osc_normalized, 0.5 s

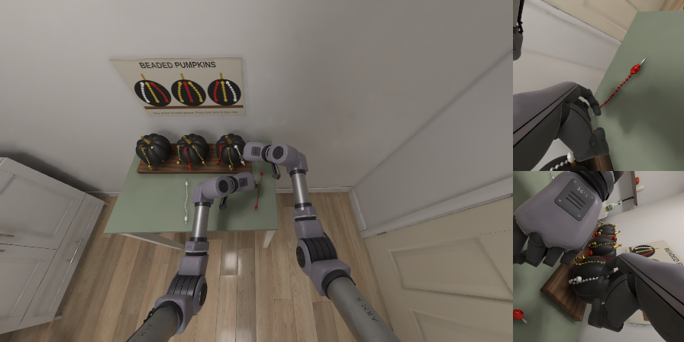R 671 20 964, 59 4 -81, 6 99 10, 11, tips 16 29 109, 22 65 109, 5 43 74, -11 40 66, -27 38 59. L 576 51 873, 53 9 -84, -11 99 4, 11, tips 15 -28 108, 23 -65 110, 5 -44 74, -11 -40 66, -27 -38 60. Base. Head 0 60. Camera 227 0 1592, 50 0 -87, 0 -100 0

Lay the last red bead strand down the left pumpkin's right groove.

[0.033, -0.130, -0.218, 0.009, -0.051, -0.142, 0.78, 0.000, 0.000, 0.000, 0.000, 0.000, 0.000, 0.000, 0.000, 0.000, 0.000, 0.000, 0.000, 0.000, 0.000, 0.000, -0.143, -0.093, -0.085, -0.062, 0.559, -0.015, 0.77, 0.000, 0.000, 0.000, 0.000, 0.000, 0.000, 0.000, 0.000, 0.000, 0.000, 0.000, 0.000, 0.000, 0.000, 0.000, 0.000, 0.000, 0.000, 0.000, 0.000]
